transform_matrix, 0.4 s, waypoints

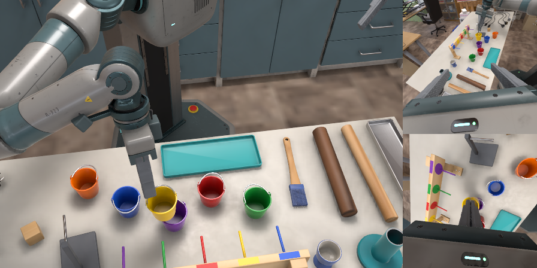R 473 -445 176, 27 -13 -95, -86 42 -30, 2. L 644 73 357, -6 -79 -61, -99 11 -4, 128. Camera 839 -663 881, -44 44 -79, 70 71 0
right matrix: -0.441 -0.855 0.273 0.473 -0.897 0.421 -0.132 -0.445 -0.002 -0.303 -0.953 0.176; gripper: 0.002
left matrix: -0.096 -0.993 -0.064 0.644 -0.604 0.109 -0.789 0.073 0.791 -0.037 -0.610 0.357; gripper: 0.128

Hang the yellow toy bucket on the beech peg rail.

right matrix: -0.451 -0.845 0.288 0.602 -0.893 0.425 -0.151 -0.356 0.005 -0.326 -0.946 0.163; gripper: 0.000
left matrix: -0.097 -0.993 -0.064 0.643 -0.602 0.110 -0.791 0.074 0.792 -0.039 -0.609 0.357
